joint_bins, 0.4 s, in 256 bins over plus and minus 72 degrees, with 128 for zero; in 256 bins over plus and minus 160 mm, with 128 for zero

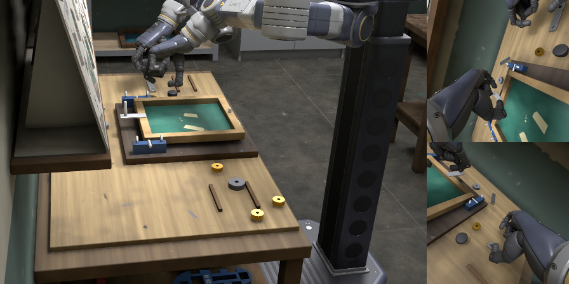R joints 43 53 -66 108 44 -82 31, 502 -101 76, -2 16 -99, 96 29 3, 23, tips 17 21 107, 16 75 109, 6 44 74, -10 40 66, -21 39 59. L joints 36 103 -98 111 54 -67 51, 509 112 118, 22 32 -92, -87 49 -4, 18, tips 17 -24 107, 17 -71 108, 6 -43 74, -10 -40 66, -21 -39 60. Torso joints 506. Base. Camera 730 1577 727, -21 -86 -46, -98 21 5

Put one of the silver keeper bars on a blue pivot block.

139 112 120 130 108 130 141 47 128 130 126 128 123 127 128 128 128 128 128 129 128 128 129 110 115 132 73 167 157 53 47 128 129 128 128 128 127 128 128 128 128 128 128 128 128 128 129 128 128 128
